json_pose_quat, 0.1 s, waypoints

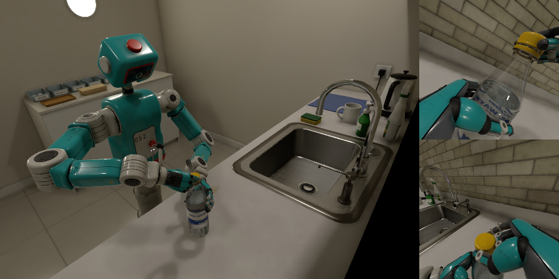R 395 -51 210, -17 80 -58, 98 20 0, 14, tips 11 16 81, 10 49 82, 4 29 42, -6 27 38, -14 26 34. L 394 -52 117, 29 -95 -14, -96 -29 0, 55, tips 9 1 83, 13 -65 83, 2 -64 84, -9 -64 81, -20 -63 71. Camera 800 -386 617, -62 61 -49, 72 69 -6
{"right": {"position": [0.395, -0.051, 0.210], "rotation": [0.357, -0.562, -0.688, -0.289], "gripper": 0.014, "thumb": [0.011, 0.016, 0.081], "index": [0.010, 0.049, 0.082], "middle": [0.004, 0.029, 0.042], "ring": [-0.006, 0.027, 0.038], "little": [-0.014, 0.026, 0.034]}, "left": {"position": [0.394, -0.052, 0.117], "rotation": [0.389, 0.608, -0.448, 0.527], "gripper": 0.055, "thumb": [0.009, 0.001, 0.083], "index": [0.013, -0.065, 0.083], "middle": [0.002, -0.064, 0.084], "ring": [-0.009, -0.064, 0.081], "little": [-0.020, -0.063, 0.071]}}

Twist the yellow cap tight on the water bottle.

{"right": {"position": [0.394, -0.050, 0.209], "rotation": [0.302, -0.671, -0.582, -0.346], "gripper": 0.000, "thumb": [0.015, 0.050, 0.061], "index": [0.019, 0.008, 0.055]}, "left": {"rotation": [0.387, 0.608, -0.448, 0.529], "gripper": 0.040, "thumb": [0.012, -0.045, 0.073], "index": [0.013, -0.039, 0.083], "middle": [0.003, -0.052, 0.083], "ring": [-0.009, -0.056, 0.082]}}
